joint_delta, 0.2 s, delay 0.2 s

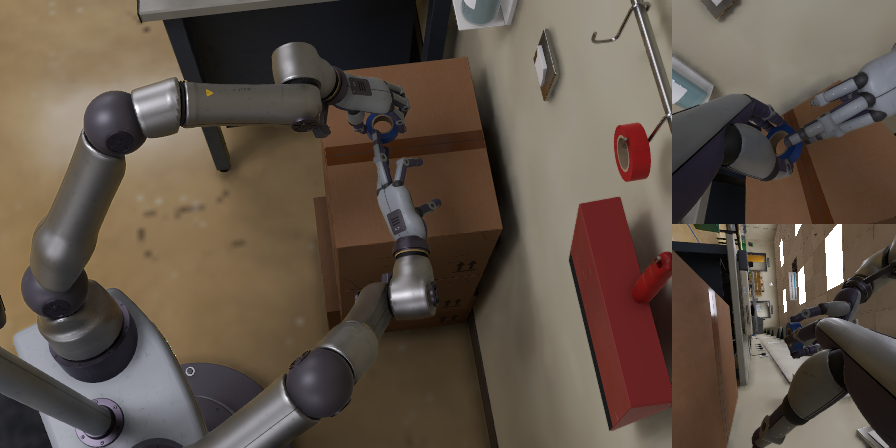R joints -14 58 93 -61 -53 -31, 686 110 946, 76 50 -42, -27 82 50, 106, tips 17 -13 136, 30 127 132, 5 168 113, -14 75 133. L joints -10 32 80 -24 35 6, 646 214 1004, 0 0 -100, -97 25 0, 53, tips 11 -43 137, 28 -111 138, 5 -114 140, -19 -129 130. Camera 282 -422 2342, 15 34 -93, 89 -46 -2

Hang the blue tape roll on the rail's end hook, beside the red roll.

R488512474504511510500t500500500i500500500m500500500r500500500 L500500500501500500485t504473489i499513502m500516500r500500500
